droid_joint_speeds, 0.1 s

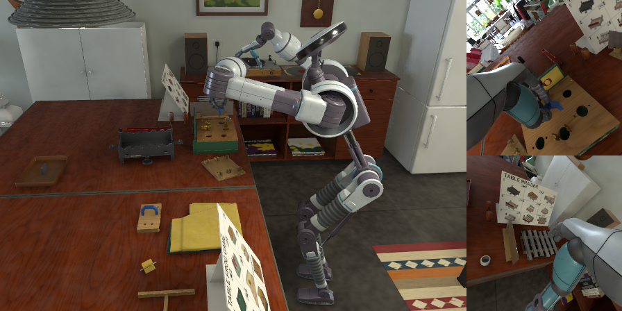R joints 14 77 50 120 69 -99 37, 528 -598 411, 0 0 -100, 91 -40 -1, 119, tips 22 -30 142, 30 146 143, 6 147 144. L joints 132 7 -96 106 66 -92 105, 634 -209 284, -2 1 -100, -99 -10 2, 8, tips 22 -41 153, 34 -69 154, 9 -68 154. Torso joints 416. Base. Camera 220 1829 1069, 14 -87 -47, -99 -17 1

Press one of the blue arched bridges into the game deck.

[0.03, 0.02, 0.03, 0.01, 0.03, -0.03, 0.01, 0.00, 0.000, 0.000, 0.000, 0.000, 0.000, 0.000, 0.000, 0.000, 0.000, -0.12, -0.40, -0.10, -0.43, 0.00, -0.07, 0.21, 1.00, 0.000, 0.000, 0.000, 0.000, 0.000, 0.000, 0.000, 0.000, 0.000, -0.017, 0.000, 0.000, 0.00]
